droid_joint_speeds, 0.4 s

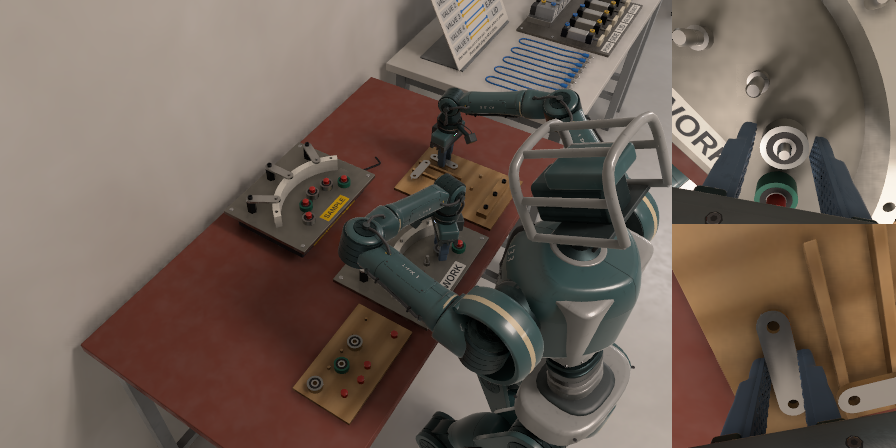R joints 101 38 -123 60 -69 73 9, 584 -345 13, 0 0 -100, -13 99 0, 23. L joints 96 4 -102 98 -86 78 -36, 365 -61 26, 0 0 -100, 78 -62 0, 44. Torso joints 382. Base. Camera -215 813 1239, 51 -45 -74, -69 -72 -3

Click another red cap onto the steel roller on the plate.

[0.23, -0.02, 0.03, 0.36, -0.03, 0.11, 0.34, 1.00, 0.15, 0.37, 0.10, 0.43, 0.10, 0.10, 0.05, 0.62, 0.000, 0.000, 0.000, 0.000]
